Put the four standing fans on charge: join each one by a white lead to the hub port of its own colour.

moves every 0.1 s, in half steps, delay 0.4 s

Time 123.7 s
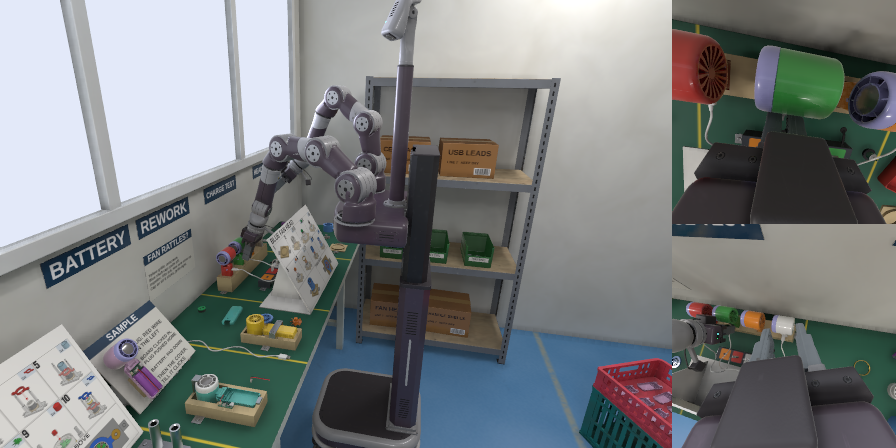C519 R432605665429569490486500599034e505506654 L414661607466594507521500598011e461546584

L505498496
L505498496
L506498498
hold
hold
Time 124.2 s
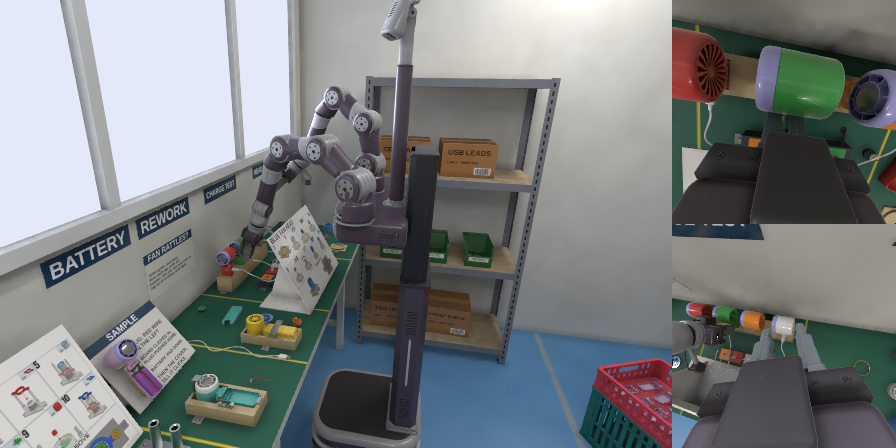C519 R432605666429569490486500599034e505506654 L414661607466594507521500598011e462546584

L505498496502500499517
hold
L503496497500500500500
L502498499
L503496497
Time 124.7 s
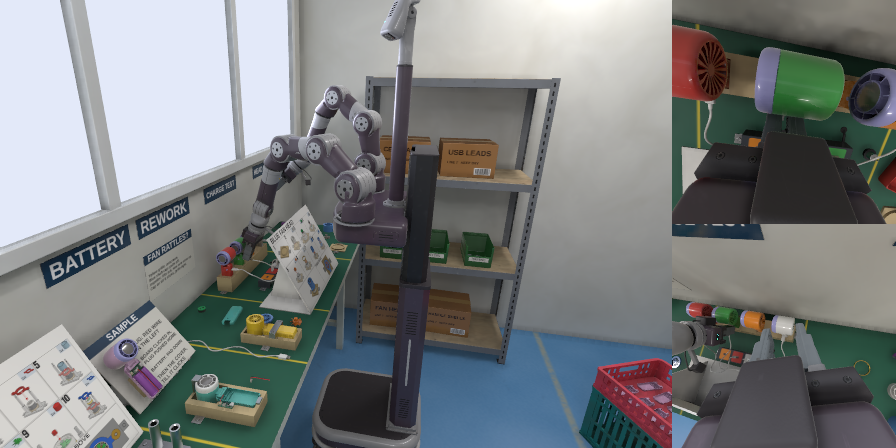C519 R432605666429569490486500599034e505506654 L415661607466594507521500598027e462546584

L514480485
L524466474500494500500
L522472460500474500500
L516488447498454499500
L510498441497442497500
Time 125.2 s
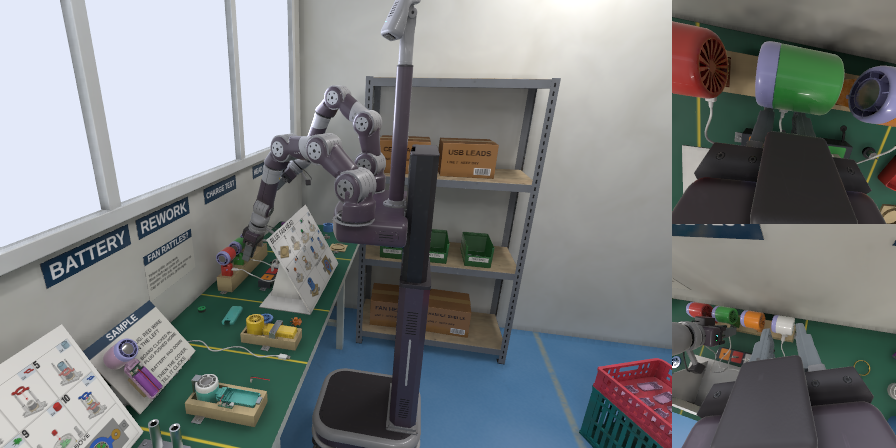C519 R432605666429569490486500599034e505506654 L416659606466594507521500598028e463544583

L507500438497438497503
L505500432495436497500
L503498426495436497500
L504498415495434497500
L505498409496434499500
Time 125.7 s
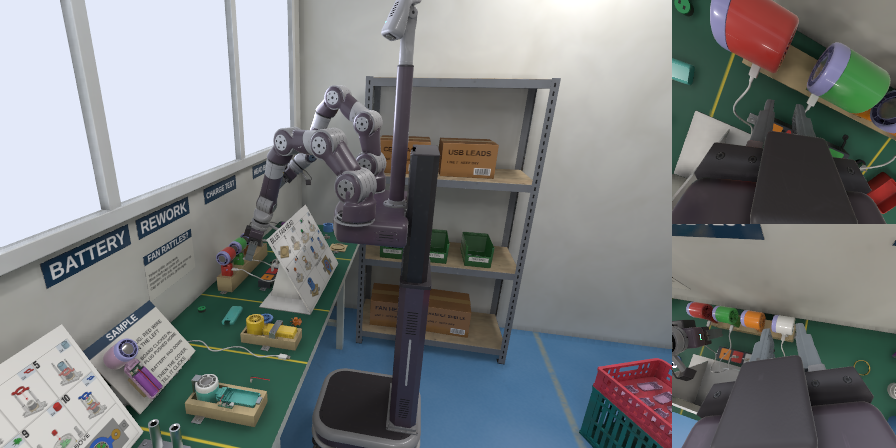C519 R432605666429569490486500599034e505506654 L420656591468594490474502597031e465539580

L503496405494438500500
L505494403494440500503
L509494397494438500500
L512494390492436500500
L516492385492436500500
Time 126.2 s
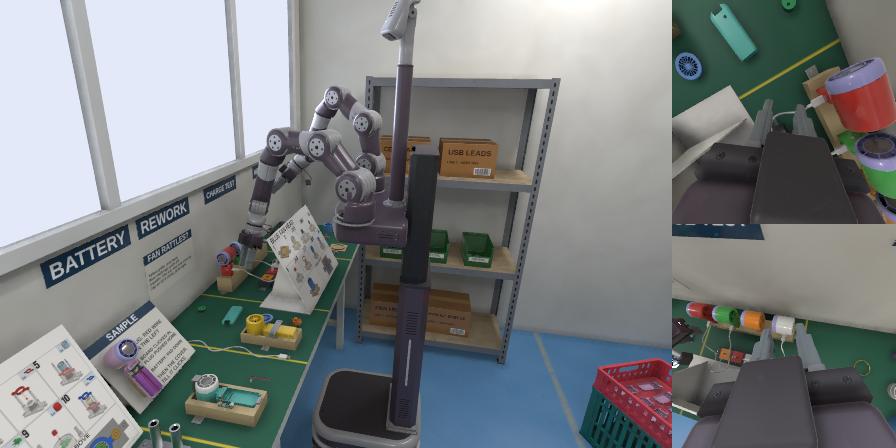C519 R432605665429569490486500599034e505506654 L420655570480594472428505569031e460539573

Re496500501 L521494381492438500500e485506434
L529496379489438499500e486508429
L535496379489438499500e485508427
L542500381489436499500e488510424
L550504385489436499500e492516423
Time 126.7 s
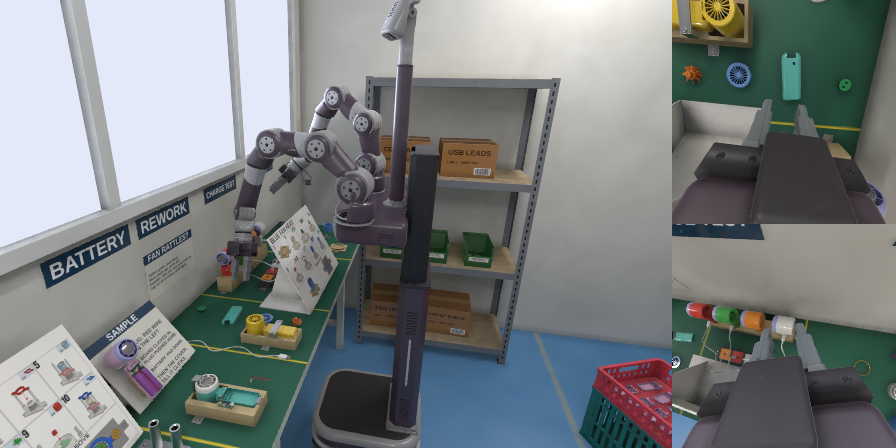C519 R432605665429569489486500599034e505506654 L424654541501592461402508517034e454539558

L557508389487438500500e496520422
Re498502501 L565512394487440498500e502524420
L571520402489442497500
L577526409489442497500
L582534418486442496500
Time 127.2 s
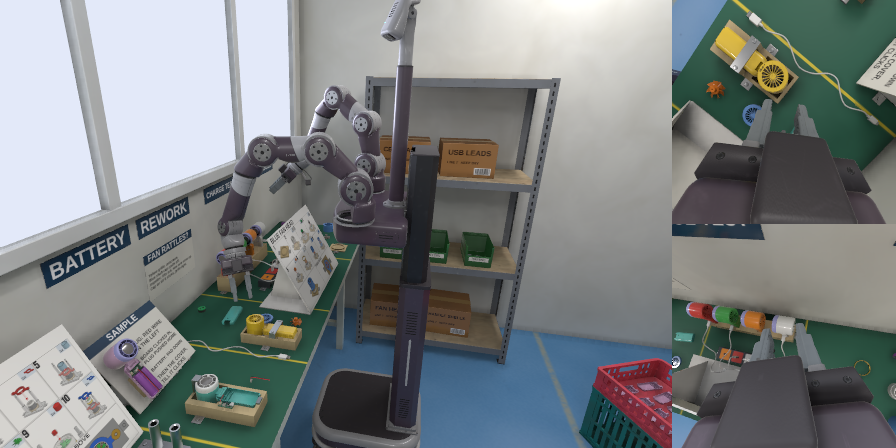C519 R432605665429569490486500599034e505506654 L437655510526588461409509459034e452542536

L581542428486440494500
L579550442485438492500
L571554456487440491500
L549550475490456495500
L526540488493474496500
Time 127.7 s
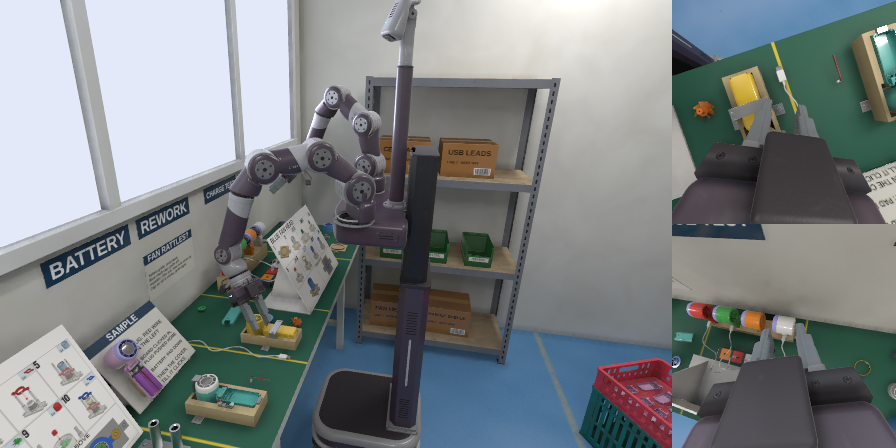C519 R432605665429569490486500599034e505506654 L457663488549583474446505416034e454552515

L510520497
L502504501498498501500
hold
L502498499
hold
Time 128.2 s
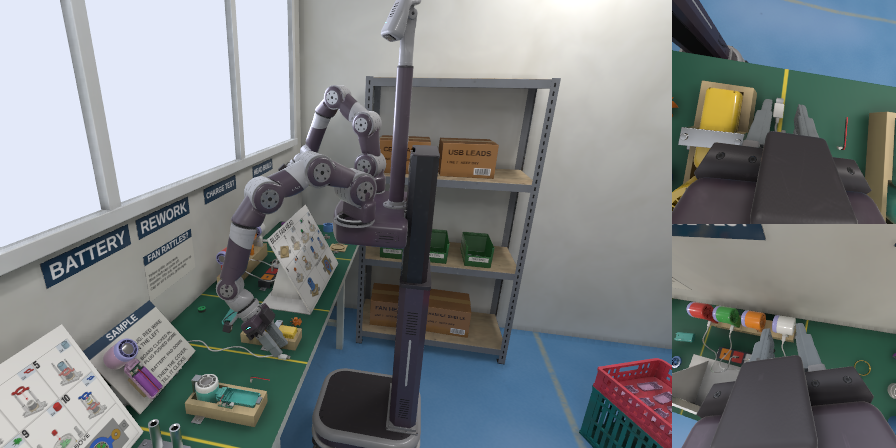C519 R432605665429569490486500599034e505506654 L468675481561578487479501402034e456567504

hold
hold
L502498499
hold
hold
L500498500500500500496
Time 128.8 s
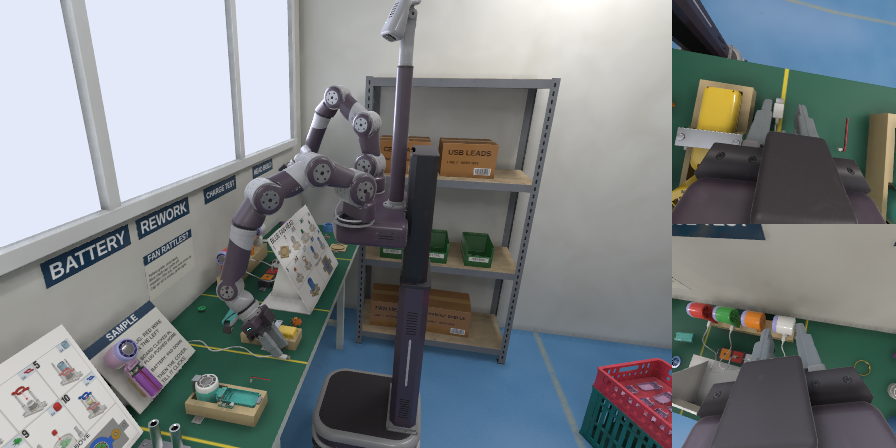C519 R432605665429569490486500599034e505506654 L468675481560579487479500402034e457566504

L501500502
L502504506500498500500
L502508508500494500500
L502510506500494500500
L502510506498494501500
L501508504
L501508504
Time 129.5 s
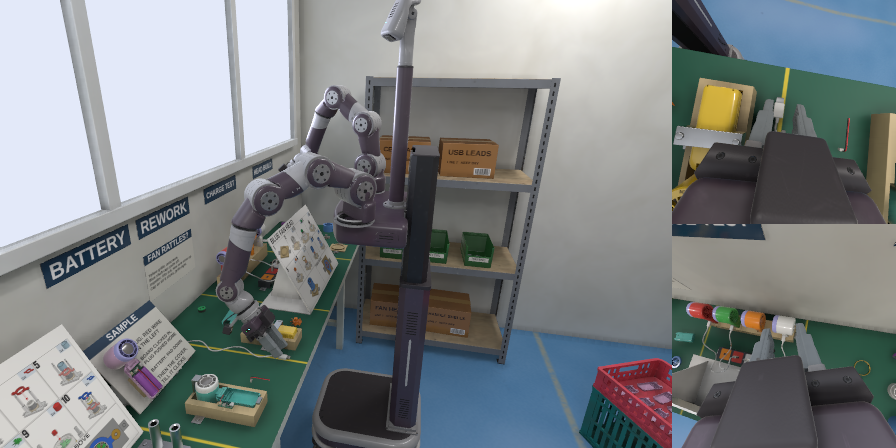C519 R432605665429569490486500599034e505506654 L468676482561579488481500402030e456568504

L502508501
L502508501
L502510501
L502510501
L502498501
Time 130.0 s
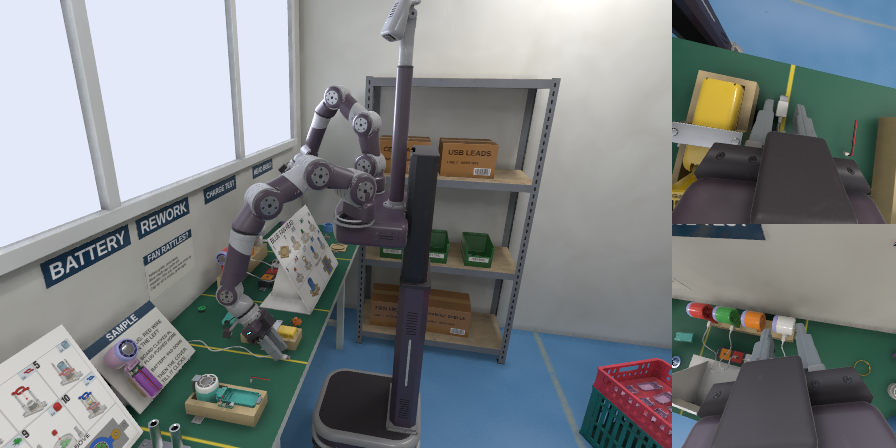C519 R432605665429569490486500599034e505506654 L468679482561579489483500401030e456571504

hold
hold
hold
hold
hold
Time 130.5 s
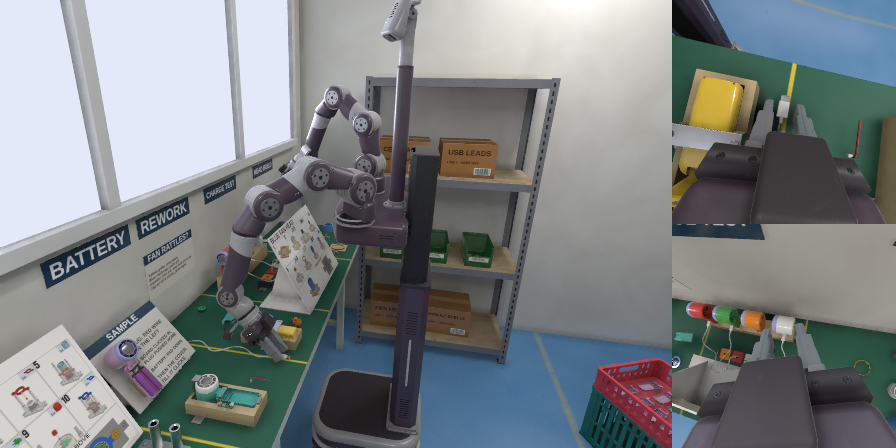C519 R432605665429569490486500599034e505506654 L468680483561579489483500401030e456572504

L503500497503508512500
L505500496506516521500
L510500499505512517500
L513500500502504508470
hold
hold
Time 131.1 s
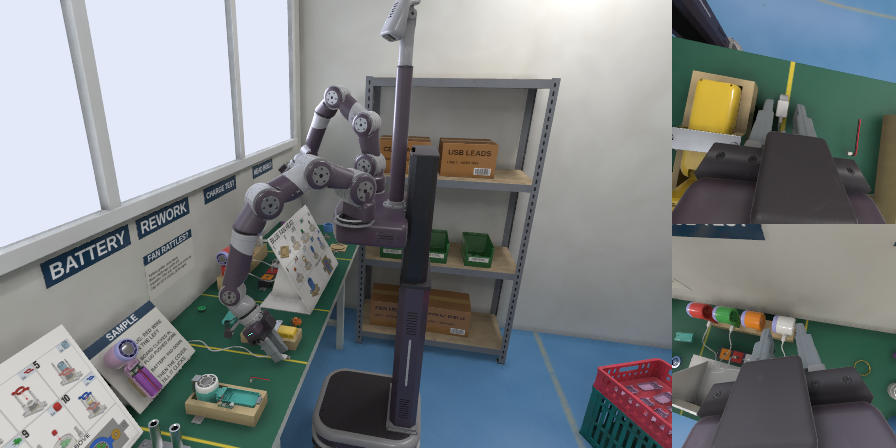C519 R432605665429569490486500599034e505506654 L468680482554583488477500403030e458568503

hold
R502498501500502500503 L502498501
R502498501496512499500 L501488502
R502500501489522499500 L496472499
R501500498486528496500 L482448497
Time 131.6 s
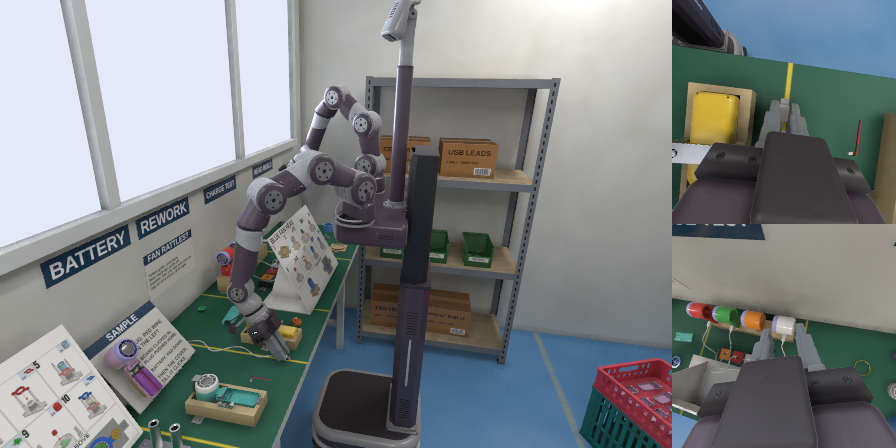C519 R432605665429569490486500599034e505506654 L469680482551585487476500403015e459566503

R500502494484532494500 L467428493501502502500
R499504484479538494500 L444418485504514513500
R497504474477542492503 L424418476506528527500
R495504462474542491500 L402418470506538536500
R494508450474542489500 L385418471503544539500
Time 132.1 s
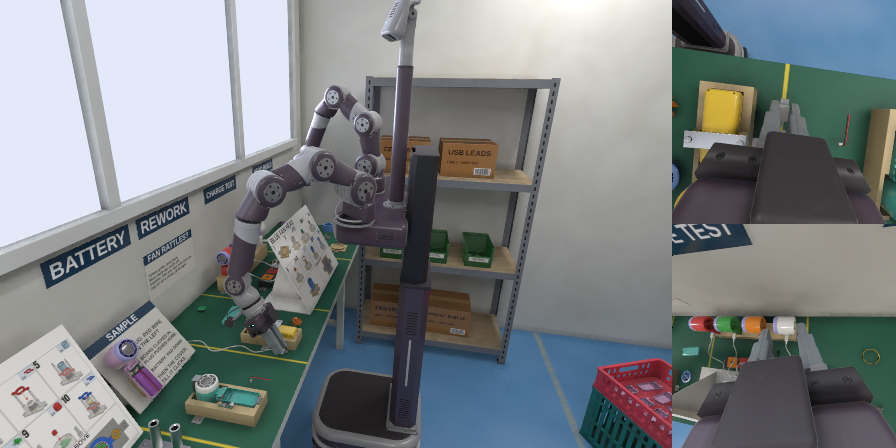C519 R431605664429571497506510599037e505505651 L465670481550586487475500403015e459557504

R490508438469542486500 L369416478499548540500
R489510426466542485503 L359414487495552539500
R488510416463542486500 L352410502490554536500
R488510403460542485500 L354408516485554534500
R489512393458540483500e468502461 L361402530480554531500e499482523
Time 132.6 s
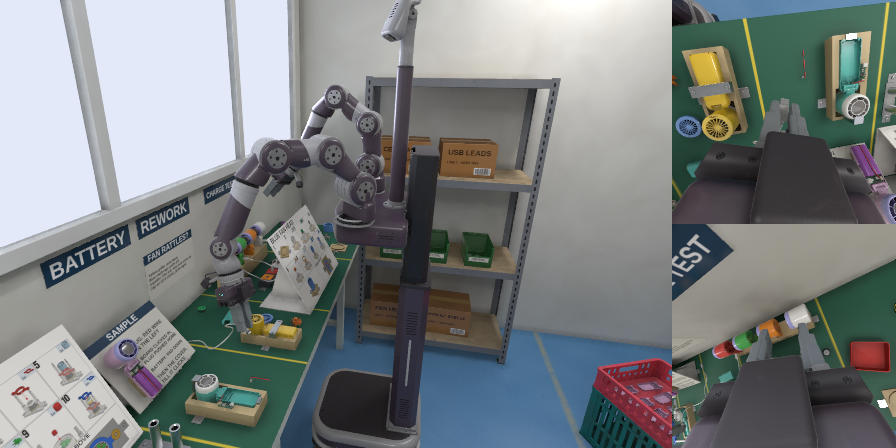C519 R429607652437578505545531584040e504505642 L438649474515596478444490418015e462536508

R489512382455540482500e467508460 L368396539477554528500e503472545
R489512376455536482500e472516460 L386394544471554521500e503468545
R490512372453532482503e477524463 L405390547467554516500
R491510376452528485500 L434388546465550510500
R493512377452526485500 L460386547464548506500
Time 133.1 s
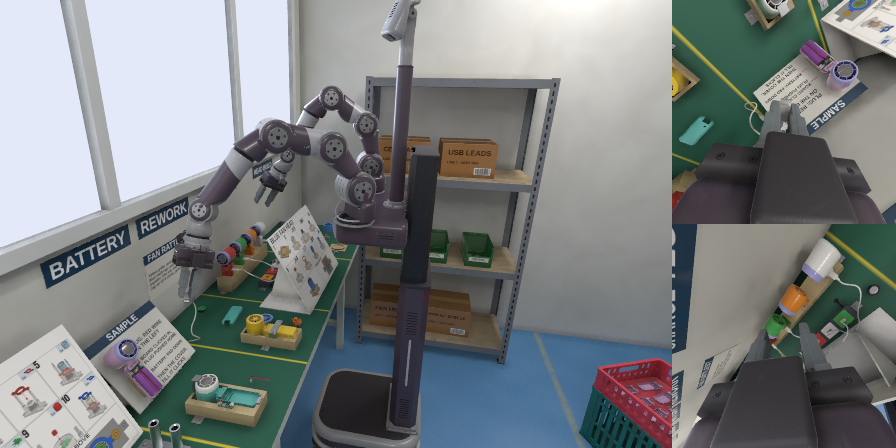C519 R426611626451587496577545545043e498506632 L399623478473590466418460458015e463526519

R492514381452524487500 L487386550465548500500
R492516388452522487500 L509390552463546496500
R494520395455520488500 L523392558464544492500
R494522402455518488503 L532392566463542488500
R493524412455516490500 L537394570464538485500
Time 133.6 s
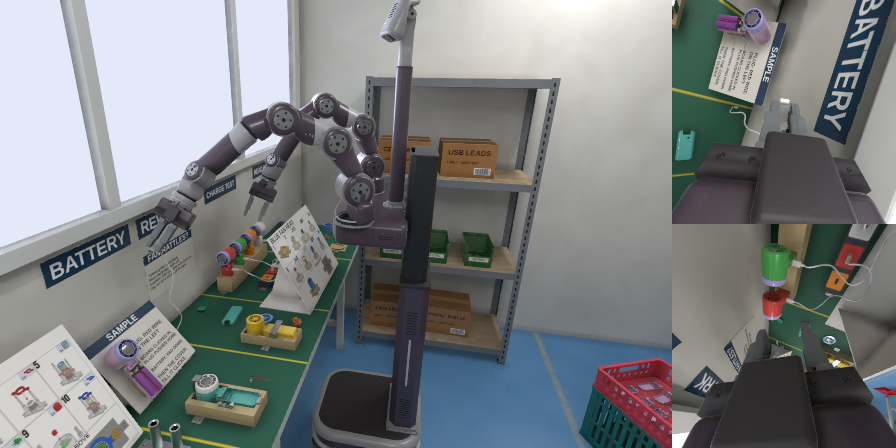C519 R423615592461587470591541503046e492515622 L383594490449575458415450514015e470514530

R493524421456516492500 L540398574466536485500
R494526431458514493500 L542402573468536484500
R495524439462512492500 L544408571472532483500
R495524447465510494500 L540428565475530485500
R494522458467510495500 L534452559477526486500
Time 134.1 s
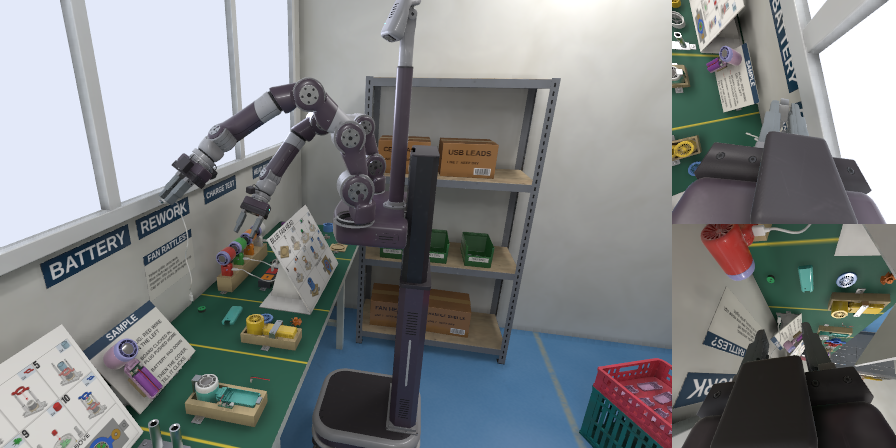C519 R421622563464572441593524471049e489530616 L392563509438565456427473563015e489499539

R492520467472510496500 L527474548482520489500
R493516475474508497500 L524492539487514491500
R492512481476508497500 L517500524494508493500
R495510489480506497500 L512500513
R499506496489504499500
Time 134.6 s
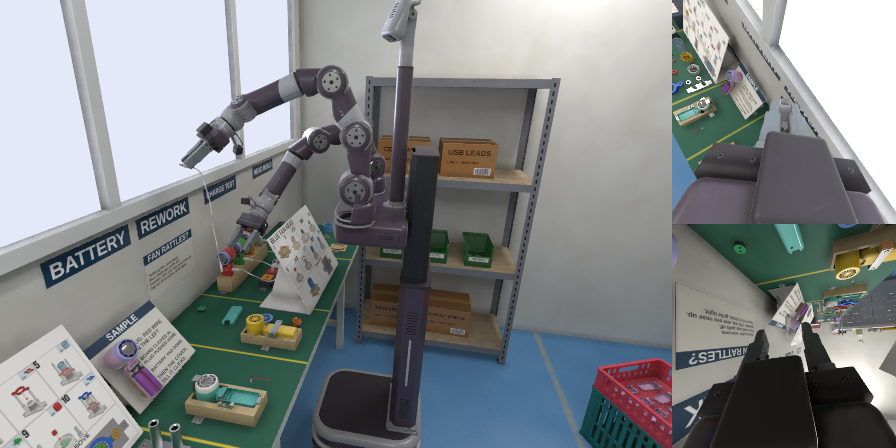C519 R420628550462555426591508460049e486545612 L399548524436564458442496581015e503493544

hold
hold
L505498503
hold
R501498504
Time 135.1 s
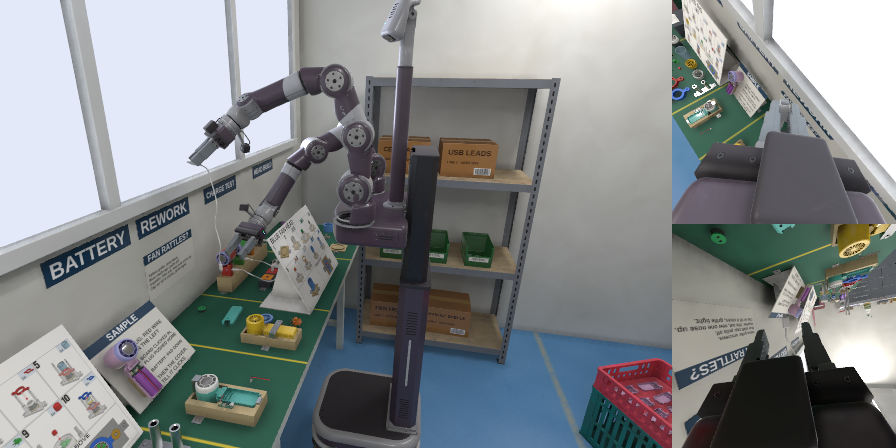C519 R419630547460545420589500455049e484552612 L402549527436565458445500583015e505492544

R502498506 L502498501
hold
hold
hold
hold
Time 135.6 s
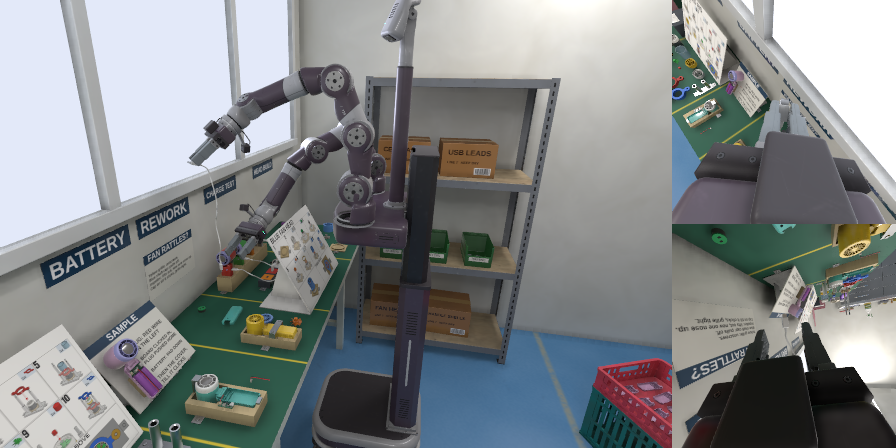C519 R419630547460546421589500455049e484552612 L402549527436565458445499583015e505492544

L504498501500490500500
L507498496500480500500
L512498492500468500500
L514498490502458499500
L515498487500452500500
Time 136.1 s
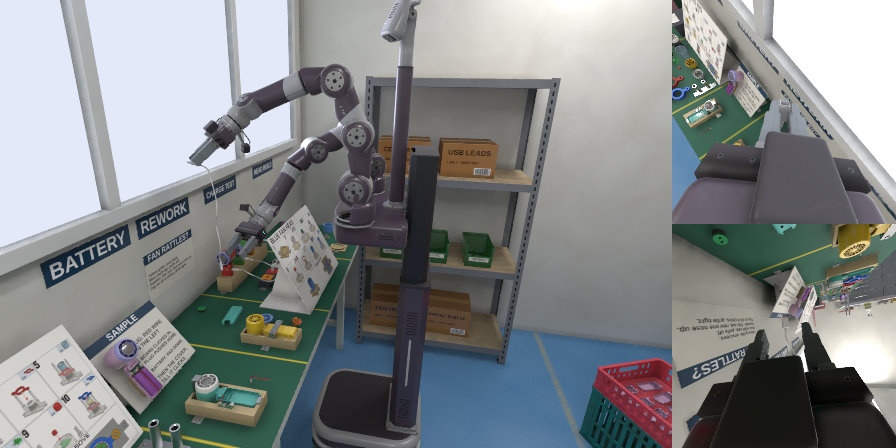C519 R419630548460546421589500455049e484552612 L402549527437565457443499582015e504492544

L515498487498454501500
L512498492496462501500
L509498495498474501500
L508498498498486501500
L506496500
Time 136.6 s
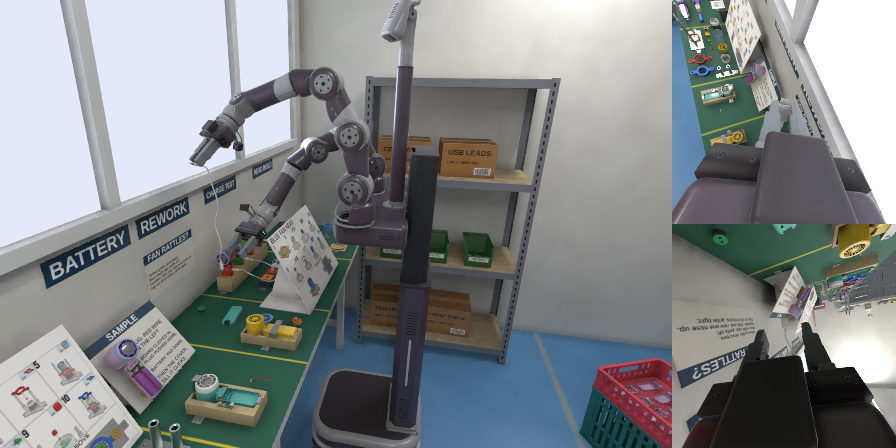C519 R419630548460546421589500455049e484552612 L405549524457565437417499556015e495495547

hold
hold
hold
hold
hold
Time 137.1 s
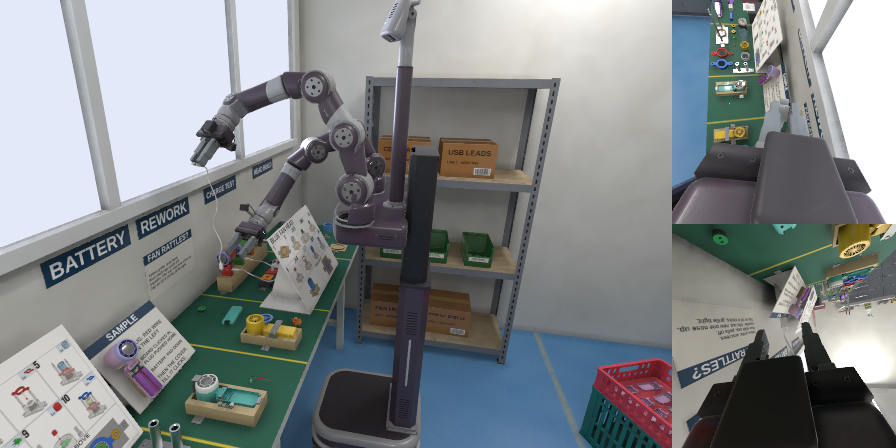C519 R419630548460546421589500455049e484552612 L406549523466564432410500545015e491496549

L502498501
hold
hold
hold
hold
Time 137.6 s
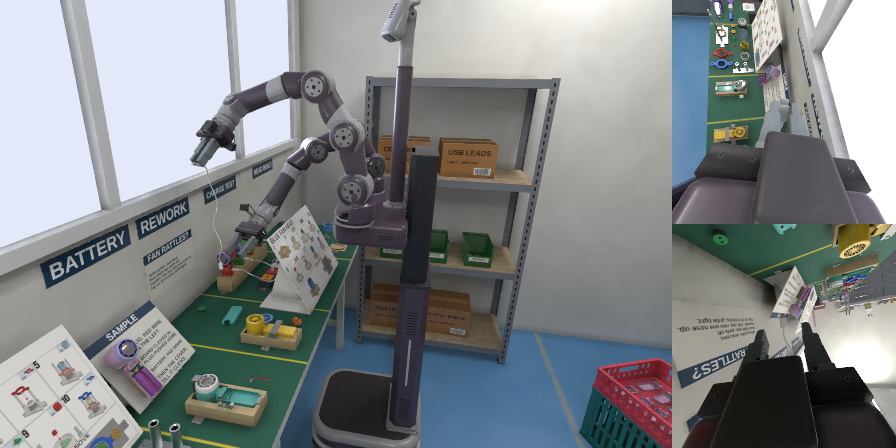C519 R419630548460546421589500455049e484552612 L406549523466564432411500545015e491496549

hold
L505498503
hold
hold
L503496503
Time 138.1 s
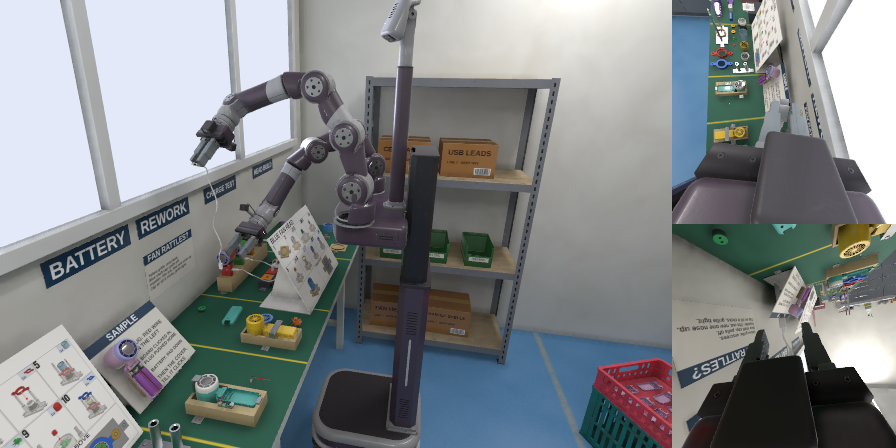C519 R419630548460546421589500455049e484552612 L406549523466564432411500545015e491496549

hold
hold
hold
R495502489500498500497
R486504473502498499493
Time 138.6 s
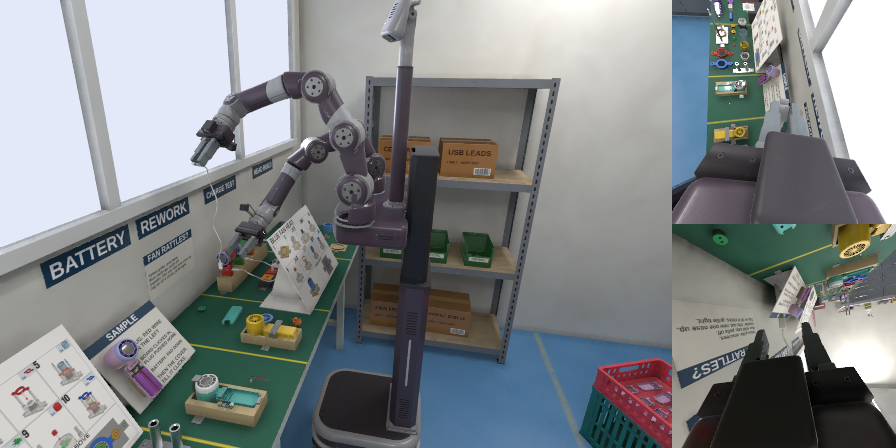C519 R419630548460546421589500455049e484552612 L406549523466564432411500545015e491496549

R474508455
R468508447
R471506452498502501500
R480500466496502501500
R491498484
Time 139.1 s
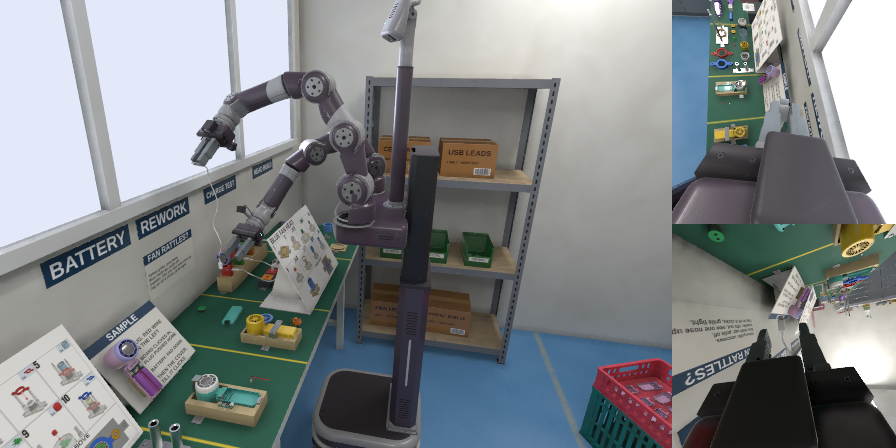C519 R415631542461546420590500456042e482555609 L406548523465564432411500545015e491496549

hold
hold
hold
R499502498500500500494
R498506494501500502460
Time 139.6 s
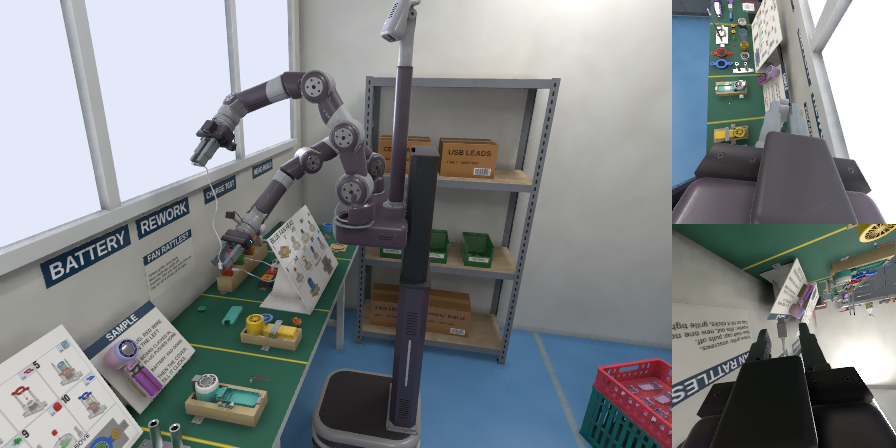C519 R410632534460545420590500456042e479560604 L406549523466564432411500545015e491496549

R499504496499502502464
R502500499
R504498501500500500500
R505498503502498499500 L503498503499502502500
R507502508508494498500 L499502502496508507500
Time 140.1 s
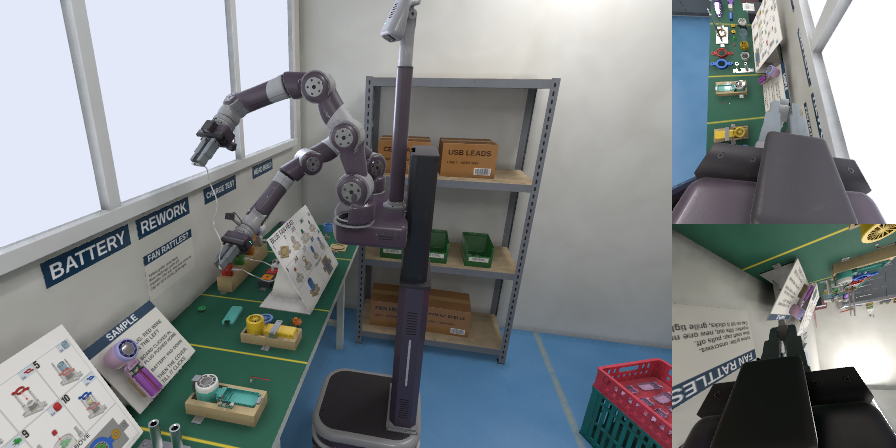C519 R410633533459545420589500455012e479562604 L406549523466564432411500545015e491496549

R514508519514488498500 L489508505494520514500
R532516545524478497500 L475532516495536518500
R547524574530468497500 L465558529497552520500
R549524596531462499500 L461584545508560514500
R547522609529462500500 L464600556518564503500
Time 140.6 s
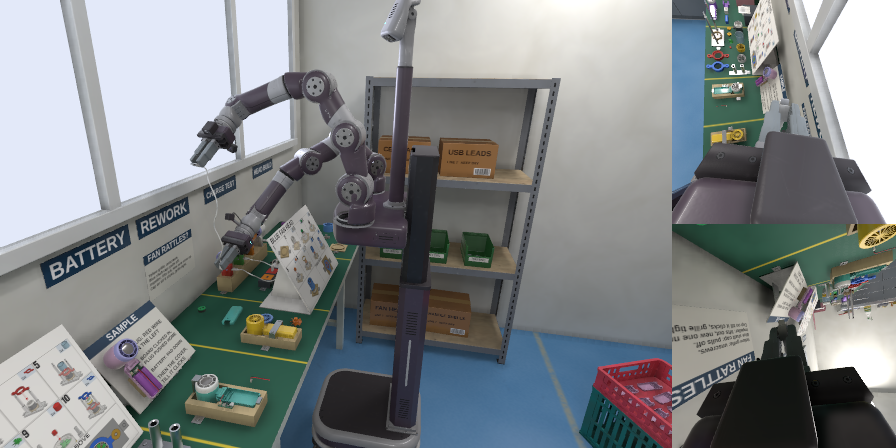C519 R411635535464549421591502459012e478560604 L404550523458560432414496551015e494496549

R538516616526462503500 L474606562522560491500
R530510618525462507500 L488608566527554484500
R523506620524462510500 L499606569529552477500
R518506624524462512500 L511606572529552471500
R512506628523462516500 L522604575525548465500
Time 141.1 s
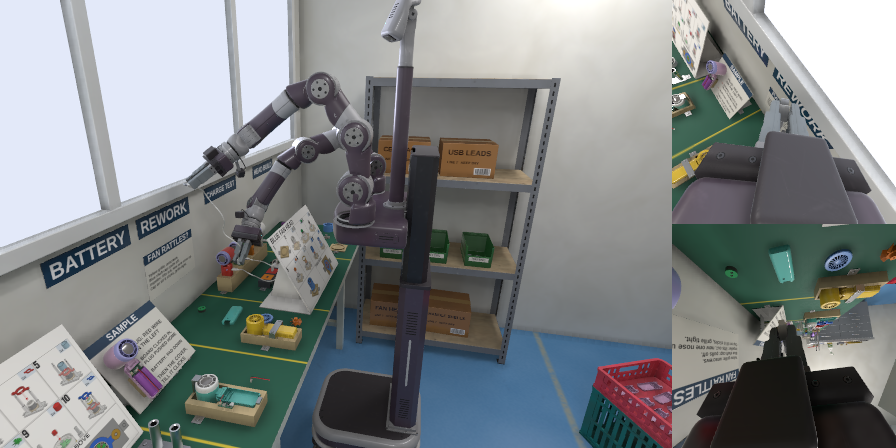C519 R422641560486569429599510491012e475550615 L394572534427560468450484585015e493499546

R511508630524462518500 L529602579522544462500
R511512630525464520500 L540600580519540459500
R510518628527464521500 L550600579514538456500
R511522624528462525500e514500542 L562596576507536454500e453526510
R511528618531462526500 L568594574501534454500
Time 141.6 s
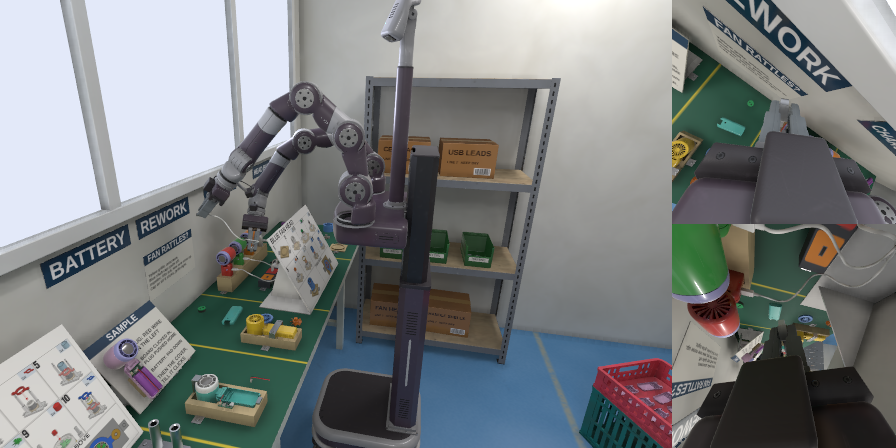C519 R425643596498583445592523531012e474545630 L397603556446583518486470594015e479505544

R510532605531464528500 L571592573495530456500
R507538594533464528500 L573590570490528457500e444562556
R506544577536466529500 L575588564482526459500e453566566
R502544562536466531500 L573586558477524463500e463574573
R498540542539466532500 L574586553471522467500e476584580
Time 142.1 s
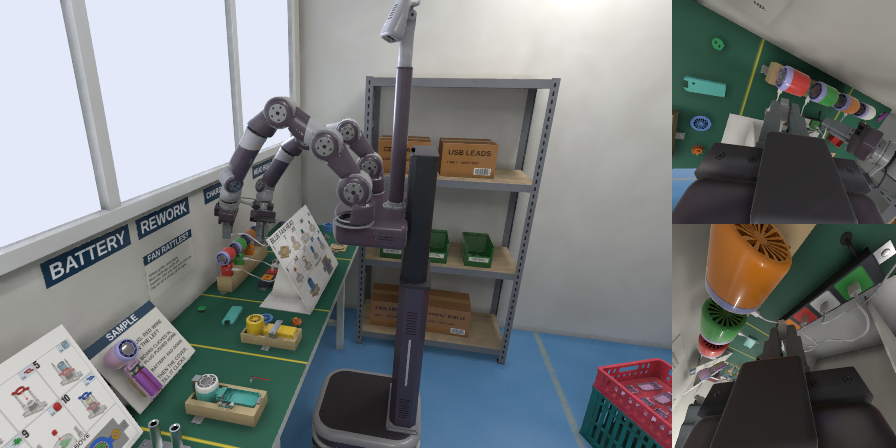C519 R427650624492593464573530562012e477544641 L412627574488594531501469595015e461518551

R495532526541466532500 L570582548469520472500e485590584
R496518516543466531500 L559582537470516477500e491594576
R495504510543468531500 L546580528475512485500e496592564
R495496504536474525500e501496483 L530568518485508492500e498574542
R499496502525484515500 L517552510
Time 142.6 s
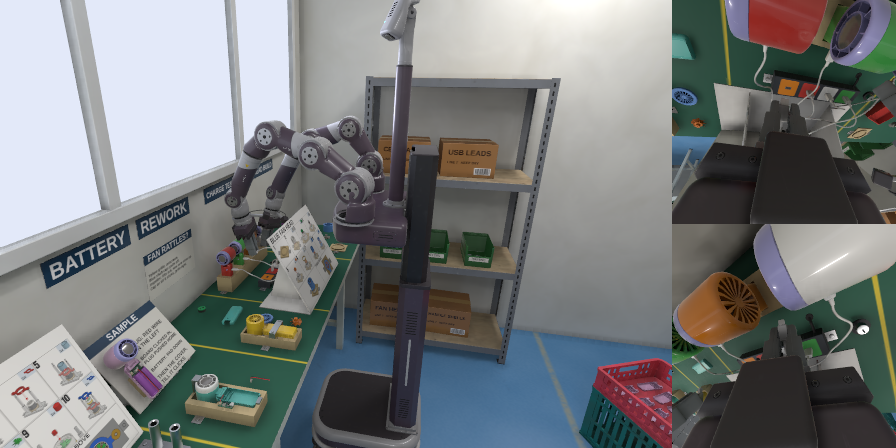C519 R426661639473596490541520589012e481548641 L431650590526596507515489598015e453538571

R501496502515492508500 L507526504
R502498499
L500498500
hold
hold
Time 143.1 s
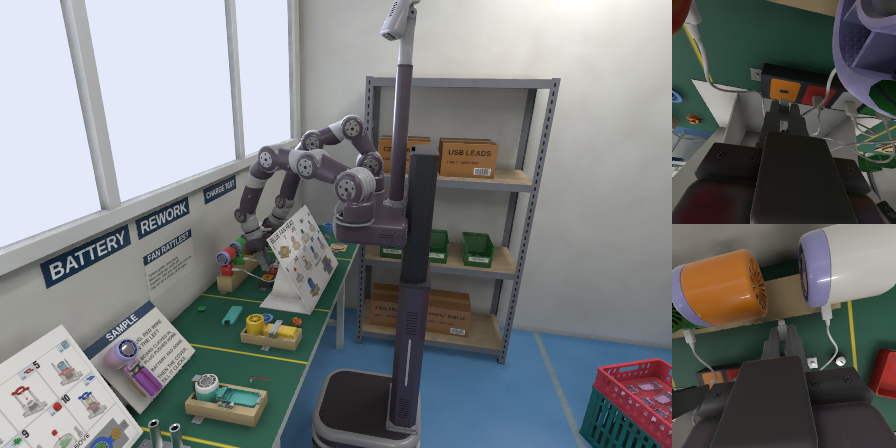C519 R425661641456589509521500598012e482547635 L438667595533594493521500598015e452555581

hold
R501498498 L501498498
R501498496 L499498496
hold
R501498498
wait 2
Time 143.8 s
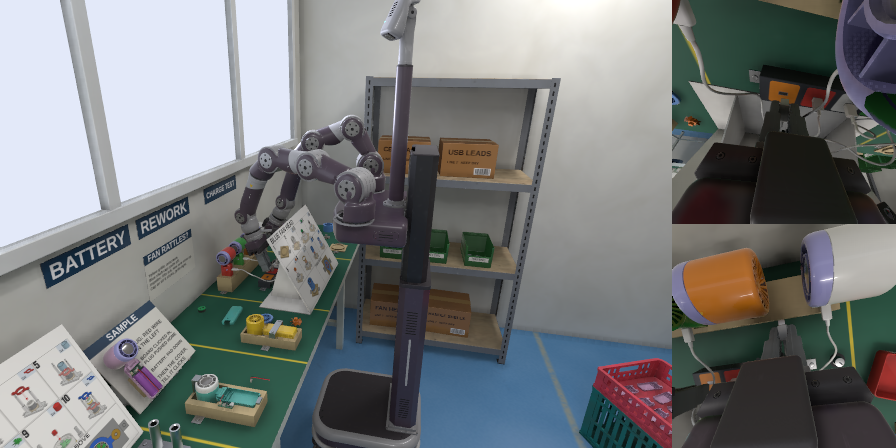C519 R425662641455589509520500598012e482547635 L437667595533594494520500598015e452555581

L504500499
L505504496
L505508496498500499500
L505510496
L507510496
L506508498
L504506499
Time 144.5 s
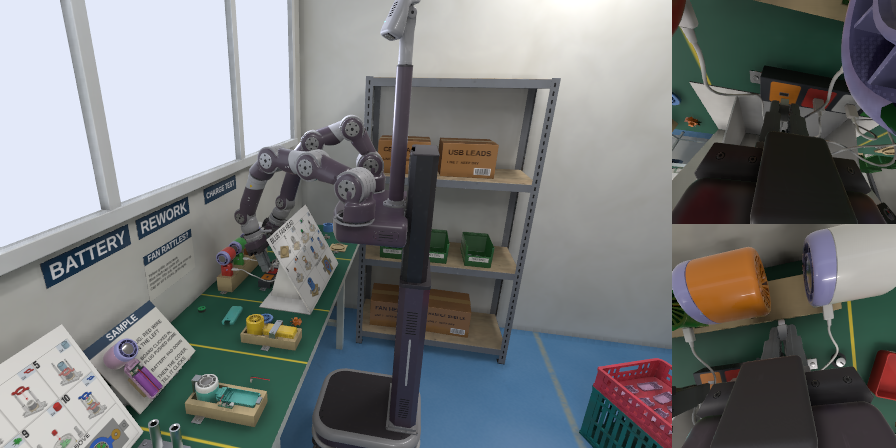C519 R425662640455589509520500598012e482547635 L438668594533594493520500598015e452556581

L502506499
L502506499
L502506499
L501506498
L502498499
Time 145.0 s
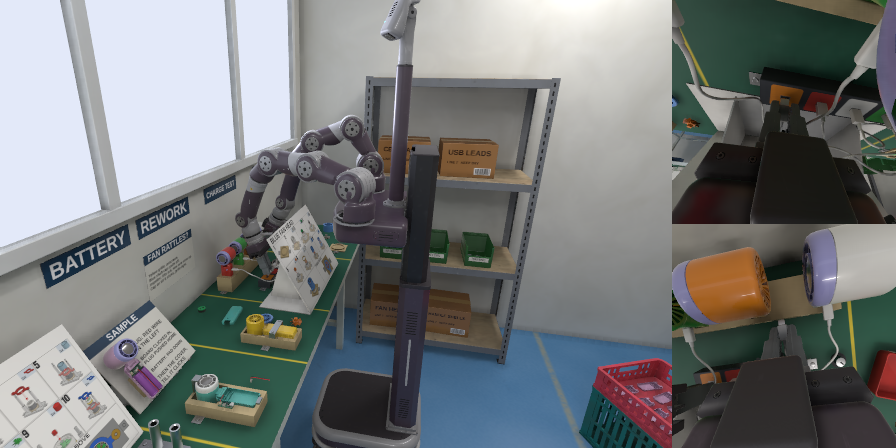C519 R425662640455589509520500598012e482547635 L438670594534594492520501598015e451558581

hold
hold
hold
L501498498
hold
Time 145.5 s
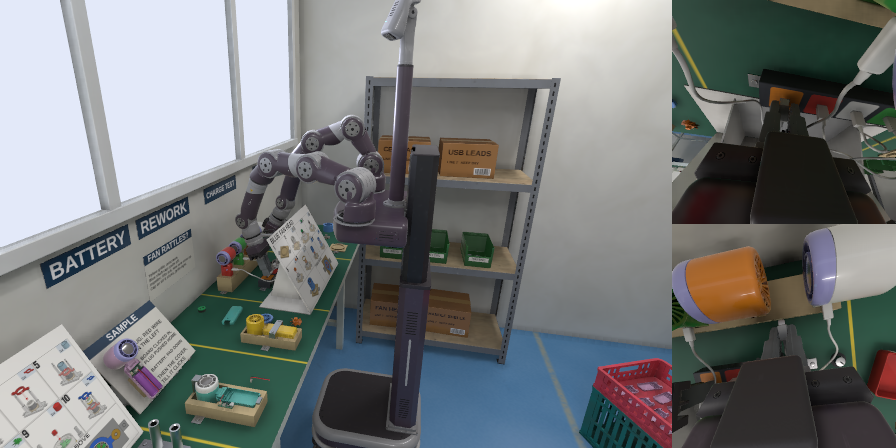C519 R425662640455589509520500598012e481547635 L438671594534594493520500598015e451558581

hold
L504500499
hold
L506500498
L504502499
L506502498
L508502498
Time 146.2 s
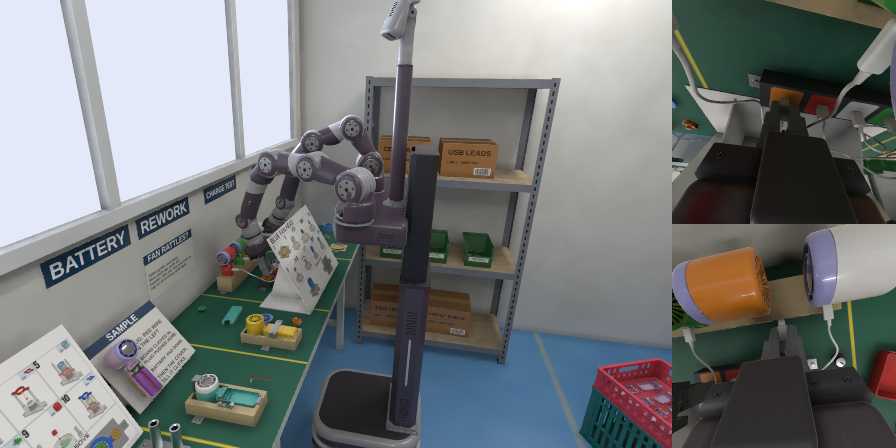C519 R425662640455589509520500598012e482547635 L438671594534594492520501598015e451558581

L508502498500500500500
hold
hold
hold
L510502497499500498500
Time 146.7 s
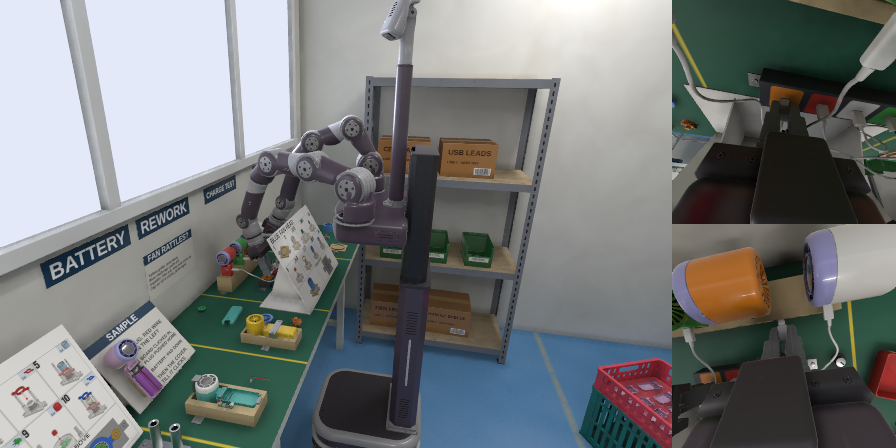C519 R425662640455589509520500598012e482547635 L439671594533594493520500598015e452557581

L512500497
hold
L512502497
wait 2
L504500499499500498508
L498500499
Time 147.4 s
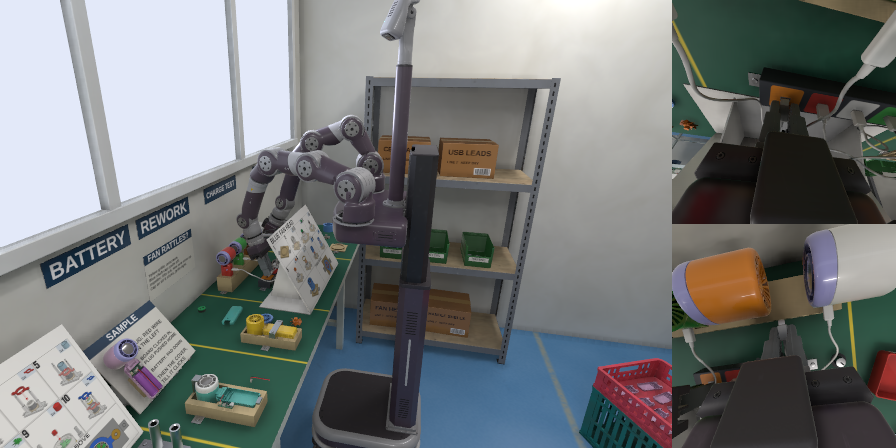C519 R425662640456589509520500598012e482547635 L439671594532594493520500598015e452557581

L490498501501500502500
L486496502502500508500
L480494504503500512500
L482494503503500512508
L485496504503500510500
L490498503500500506500
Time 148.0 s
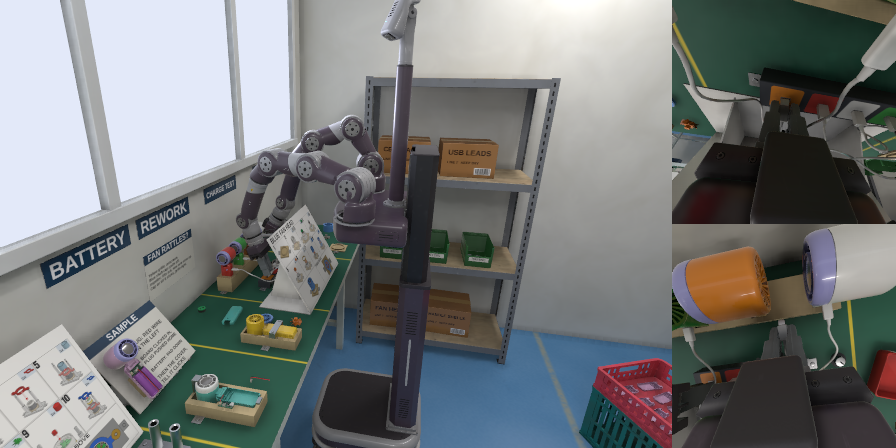C519 R425661640455589509520500598012e482547635 L438671594533594493520501598016e451557581

hold
L502500499501500502500
hold
hold
L502498499500500500490
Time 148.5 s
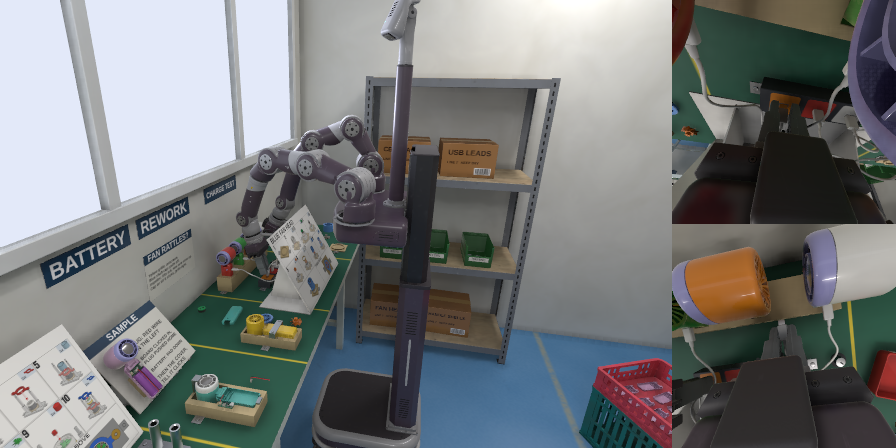C519 R425662640455589509520500598012e482547635 L435670595526596494520501598016e452556581

hold
hold
hold
hold
hold
